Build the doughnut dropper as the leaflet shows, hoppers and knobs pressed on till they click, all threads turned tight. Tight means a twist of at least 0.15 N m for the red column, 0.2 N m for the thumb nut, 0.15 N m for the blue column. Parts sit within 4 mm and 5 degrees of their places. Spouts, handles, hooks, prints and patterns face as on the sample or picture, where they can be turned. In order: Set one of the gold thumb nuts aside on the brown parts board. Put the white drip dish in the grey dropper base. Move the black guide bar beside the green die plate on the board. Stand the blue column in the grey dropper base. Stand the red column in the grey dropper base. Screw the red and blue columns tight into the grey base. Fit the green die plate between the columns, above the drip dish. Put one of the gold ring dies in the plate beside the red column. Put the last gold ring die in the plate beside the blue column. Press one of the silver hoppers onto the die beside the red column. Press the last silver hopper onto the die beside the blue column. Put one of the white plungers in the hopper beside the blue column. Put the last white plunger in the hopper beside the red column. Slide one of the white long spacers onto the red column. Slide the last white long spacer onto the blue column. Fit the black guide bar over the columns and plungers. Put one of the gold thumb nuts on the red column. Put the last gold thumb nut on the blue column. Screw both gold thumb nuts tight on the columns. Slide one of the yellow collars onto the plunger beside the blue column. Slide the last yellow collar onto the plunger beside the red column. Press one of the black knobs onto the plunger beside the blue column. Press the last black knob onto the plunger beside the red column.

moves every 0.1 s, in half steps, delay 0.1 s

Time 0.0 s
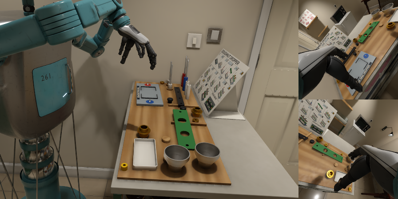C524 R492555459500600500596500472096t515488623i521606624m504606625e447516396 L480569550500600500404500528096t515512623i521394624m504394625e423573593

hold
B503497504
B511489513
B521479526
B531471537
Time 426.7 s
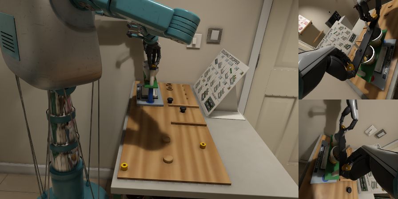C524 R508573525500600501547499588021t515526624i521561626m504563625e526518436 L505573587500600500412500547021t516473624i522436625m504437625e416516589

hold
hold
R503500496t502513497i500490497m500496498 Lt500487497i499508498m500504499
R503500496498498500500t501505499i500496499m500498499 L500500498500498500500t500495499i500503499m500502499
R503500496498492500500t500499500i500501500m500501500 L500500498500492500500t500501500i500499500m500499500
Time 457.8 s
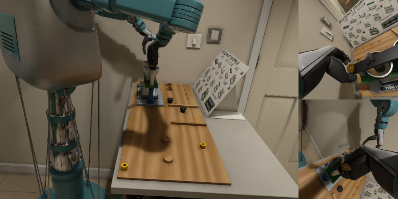C524 R508573524500600500462500592024t515526625i521565626m504565626e528510434 L505573586499600500406499466045t515483624i521423625m504423626e411516592

R500500500500502500500t501517495i499491497m501494497
R500498502500510500500
R502498502500518500500
R502498500502524500500
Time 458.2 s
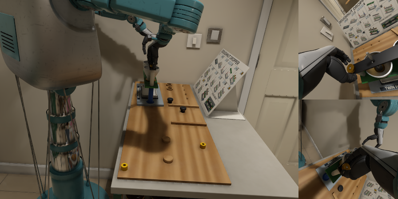C524 R508573524500600500466500594022t515528624i521565625m504565625e528510433 L505573586499600500406499466045t515483624i521423625m504423626e411516592

R502498500502524500500t503519494i500490497m500493497
R502498502500524500500t504521493i499489496m500491497
R504498503500524500500t505523493i499487496m500490497
R504498503500524500500t506523493
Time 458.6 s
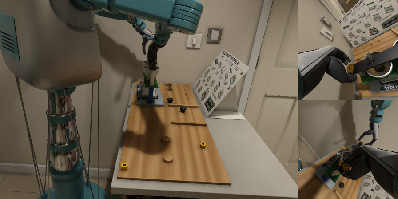C524 R508574524500600500483500599021t512529624i522564624m504566625e527510431 L505573586499600500406499466045t515483624i521423625m504423626e411516592

R504498503500524498500t508523493
R504498503500520498500t509523492
R504498501500512500500
R504498501500510500500
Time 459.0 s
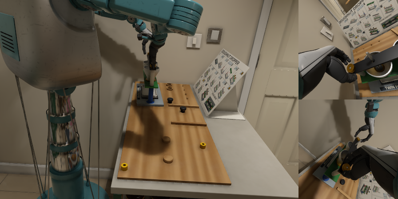C524 R508573524500600500496500600021t510529624i522564625m504565625e527511431 L505573586499600500406499466045t515483624i521423625m504423626e411516592

R500500500500500500500t511524492
hold
hold
hold
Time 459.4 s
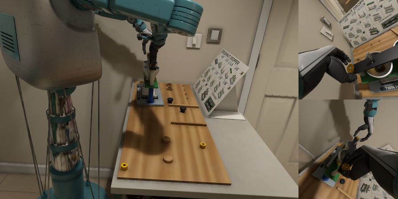C524 R508573524500600500497500600020t512529624i522565625m504564625e527511431 L505573586499600500406499466045t515483624i521423625m504423626e411516592

Rt511524492m500493497
hold
R500500500500508500500
R500498502500516500500
R500498502500522500500t512524491
R500498502500524500500
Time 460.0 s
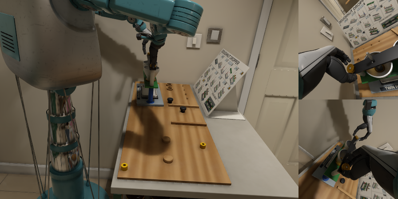C524 R508573524500600500504500600020t512529624i522564625m504563625e527512431 L505573586499600500406499466045t515483624i521423625m504423626e411516592

R500498502500524500500
R498498502500524500500
R498498502500524500500t514524492i498486496
R498498502500524500500
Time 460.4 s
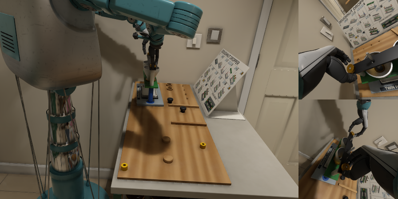C524 R509573524500600500519500598020t511529624i522564625m504563625e527513432 L505573586499600500406499466045t515483624i521423625m504423626e411516592

R498498502500520498500
R498498502500514500500
R498498502500512500500
R498498502500510500500
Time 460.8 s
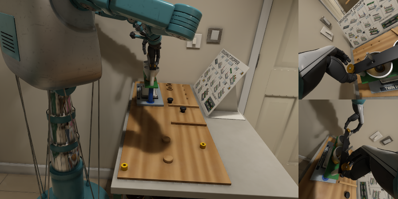C524 R509573524500600500531500595020t510529624i522564625m504564625e527515433 L505573586499600500406499466045t515483624i521423625m504423626e411516592

R498498502500510500500
R498498502500510500500
R498498502500508500500
hold
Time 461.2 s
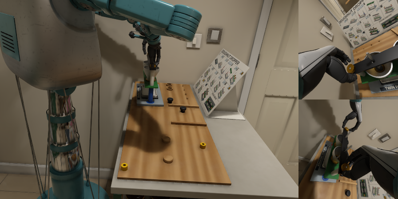C524 R509573524500600500536500593020t510529624i522564625m504564625e527515434 L505573586499600500406499466045t515483624i521423625m504423626e411516592

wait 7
R498498502t512516496i499490497m500496499
R498496502500500500500t503504500i500498500m500499500
Rt500499500i500501500m500501500
Rt501499500i500502500m500501500
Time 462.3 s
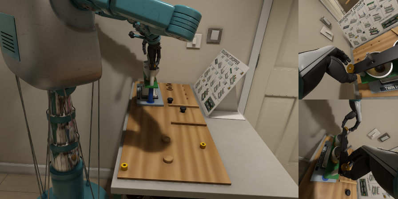C524 R509573524500600500537500593021t509528624i522565625m504564625e527515434 L505573586499600500406499466045t515483624i521423625m504423626e411516592

Rt501498500i500502500m500502500
Rt502498500i500503500m500503500
Rt503494500i500506500m500507500
Rt505489500i499510500m500510500
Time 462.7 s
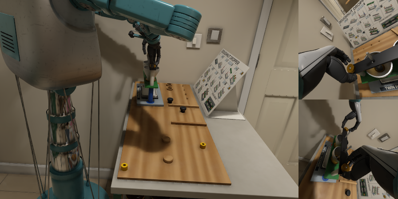C524 R508573525500600500537500593026t509525624i522567626m504566625e527515434 L505573586499600500406499466045t515483624i521423625m504423626e411516592

Rt505491500i499508500
Rt503495500
Rt502500500
hold
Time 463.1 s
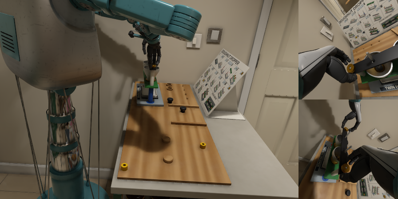C524 R508573525500600500537500593045t515517624i521577626m504576625e527515434 L505573586499600500406499466045t515483624i521423625m504423626e411516592

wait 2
Le499524494
Le494548487
Le495556481
Le497554477
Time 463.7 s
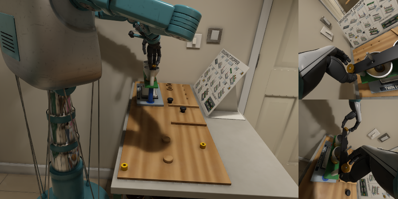C524 R508573525500600500537500593044t515517624i521577626m504576625e527515434 L505573586499600500406499466045t515483624i521423625m504423626e410524590

Le500554472
Le502552468
Le505548464
Le505546460
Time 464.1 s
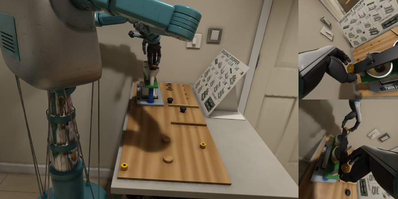C524 R508573525500600500537500593044t515517624i521577626m504576625e527515434 L505573586499600500406499466045t515483624i521423625m504423626e411535583

Le508542457
Le510538453
Le510530459
hold
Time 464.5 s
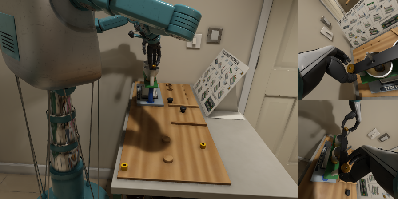C524 R508573525500600500537500593044t515517624i521577626m504576625e527515434 L505573586499600500406499466045t515483624i521423625m504423626e412543574

hold
hold
R500488500t500503500i500497500m501498500 L500488500t500497500i500503500m500503500
R503476496500502500500t500506499i500495499 L498476500i500502500m500502500
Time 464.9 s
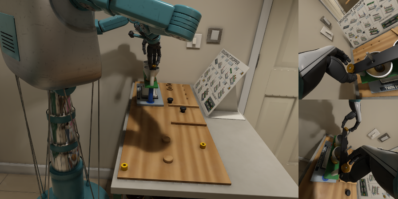C524 R508572525500600500537500593044t515517624i521576626m504576625e527515434 L505572586499600500406499466044t515483624i521424625m504424626e413543574

R513474478500506500500t500502500i500498500 L479468503503500496500t501489499i500507499m500504499
R524482457500512500500t500507499i500495499m500497499 L456468510503500490500t500499500i500501500m500501500e454516530
R533504436500518500500t500499501i500501500m500499500 L430488513506498485500t501492499i500506499m500504499e418534537
R541528423500522500500 L411510516506498483500t500504500i500498500m500499500e396552522
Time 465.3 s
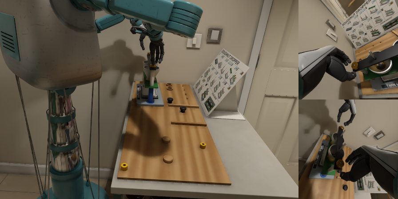C524 R512568518500600500543500590035t515522624i521572625m504573625e526512429 L499566588504600502406505465035t515477624i521428625m504427625e408544577

R546542417500524500500 L401520517507500481500m500499500
R546542415500524500500 L401520519507500481500i500497501
R546542415498524500500 L403522519507498481500t500502501
R548542416498524500500 L403524519507498481500
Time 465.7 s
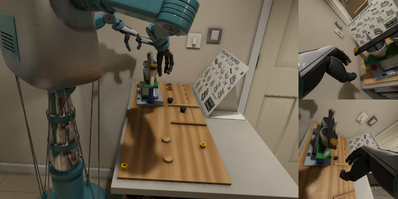C524 R523578498500600500560500580039t515520625i521574625m504573625e518506410 L476571592521597508409523465039t515480624i521426625m504426625e377557580

R546542417500524500500 L403524519506498483500
R546540417500524500500 L405522517506498483500
R546540417500524500500 L411520516506498483500
R546542415500524500500 L423518516506500485500
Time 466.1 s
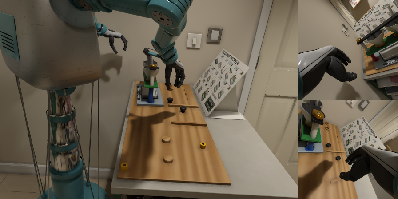C524 R533587480500600500573500568039t515520625i521574625m504573625e512500401 L456575596534593514414537465039t515480625i521426626m504426625e348557576

R548542416498524500500 L446512511504500488500
R548542418498524500500 L467508506503500494500
R548542418500524500500 L485504504
R546540415500524500500
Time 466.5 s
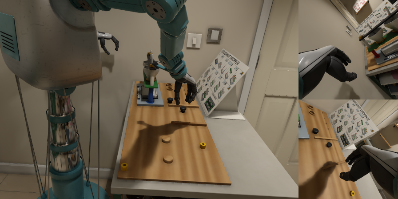C524 R542595465500600500583500556039t515520625i521574625m504573625e510497399 L448577598539591516416542467039t515480625i521427626m504426625e338555574

R546540417500522498500
R546540417500524498500
R546542417500524500500
R545542421498522500500
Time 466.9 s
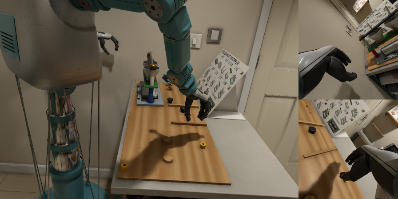C524 R552603447500600500592500540039t515520625i521574625m504573625e509497398 L448577598539591516416542467039t515480625i521427626m504426625e337554574

R535546438498518500500
R524550459500514500500
R511542479
R503530492
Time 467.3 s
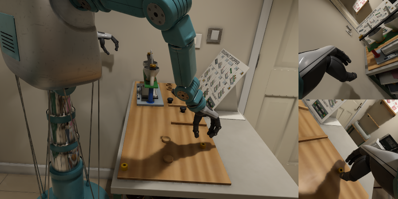C524 R559614435499600500596501529039t515520625i521574625m504573625e511502401 L448577598539591516416542467039t515480625i521427626m504426625e337554574

R500516500
hold
hold
hold
hold
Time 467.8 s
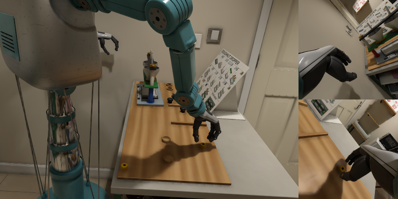C524 R559617434500600500596500529039t515520625i521574625m504573625e513505402 L448577598539591516416542467039t515480625i521427626m504426625e337554574

R502512500
R504526503
R504532503
R502530500500500498500
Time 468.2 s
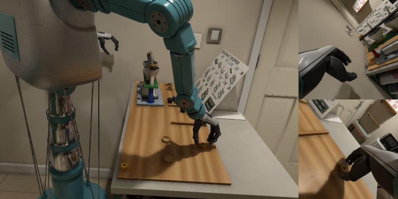C524 R559621435500600500596500529039t515520625i521574625m504573625e514508405 L448577598539591516416542467039t515480625i521427626m504426625e337554574

R500518500
hold
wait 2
Rt500506500i500496500m500495500
hold
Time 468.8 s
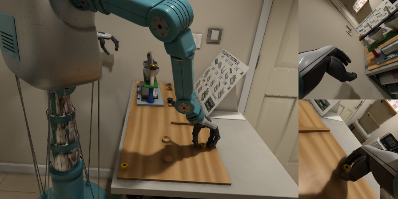C524 R559623435501600500596499529039t515520625i521574625m504573625e514510406 L448577598539591516416542467039t515480625i521427626m504426625e337554574

Rt500506500i500496500m500495500
Rt500506500i500496500m500495500
Rt500505500i500496500m500495500
Rt500505500i500496500m500495500
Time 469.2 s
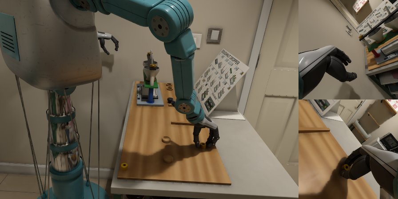C524 R559623435501600500596499529025t515528625i521569625m504567625e514510406 L448577598539591516416542467039t515480625i521427626m504426625e337554574

Rt500505500i500496500m500495500
Rt500505500i500496500m500495500
Rt500503500i500496500m500497500
Rt500500499i500496500m500500499
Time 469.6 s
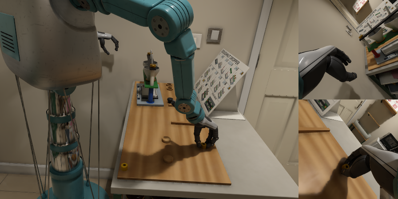C524 R560623435501600500596499529017t515532625i521564625m504563626e514510406 L448577598539591516416542467039t515480625i521427626m504426625e337554574

Rt500504499i500499500m500498499
Rt500509497i500498499m500496498
Rt501513497i500496499m500495499
hold
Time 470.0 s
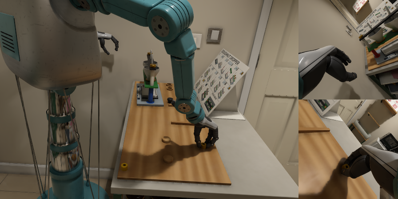C524 R560623435501600500596499529016t515532625i521563625m504562625e514510406 L448577598539591516416542467039t515480625i521427626m504426625e337554574

R500494500i500495498
R500482500t500510497
R494464513500498500500m500494498
R483446534500492500500
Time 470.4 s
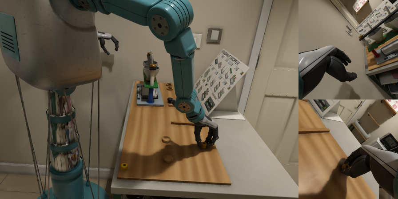C524 R559622435501600500596499529014t516534625i521563625m504562626e514509405 L448577598539591516416542467039t515480625i521427626m504426625e337554574

R472440559500488500500
R463442576500484500500
R458448585500482502500
R458450587500482502500t500511497i499494499
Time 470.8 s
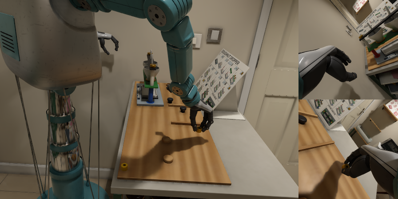C524 R554609446501600500593499536014t516533625i521563625m504562626e512502401 L448577598539591516416542467039t515480625i521427626m504426625e337554574

R458450587500482500500t500510497i499495499
R458448589500480500500
R458448589500480500500
R458450587500482500500
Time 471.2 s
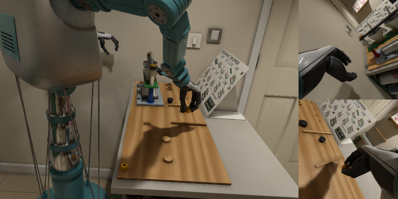C524 R545598465501600500587500549014t516533625i521563625m504562626e512500401 L448577598539591516416542467039t515480625i521427626m504426625e337554574

R460450587500482500500
R458450589500482502500
R458448589502482502500
R458450587502482500500
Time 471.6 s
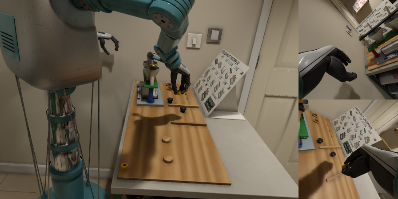C524 R534586486500600499579500562014t516533625i521563625m504562626e516505407 L448577598539591516416542467039t515480625i521427626m504426625e337554574

R460450587500482500500
R458448589500480500500e534518563
R458448589500480500500e535514571
R460448587500482500500
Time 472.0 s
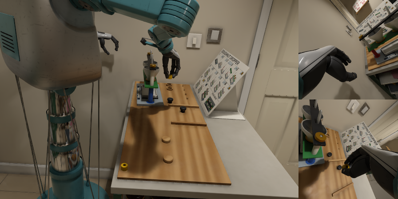C524 R526576503500600500570500571014t516533625i521563625m504562626e521508415 L448577598539591516416542467039t515480625i521427626m504426625e337554574

R458450587500482500500
R458448589502482500500
R458448589502482500500
R458450587500482500500
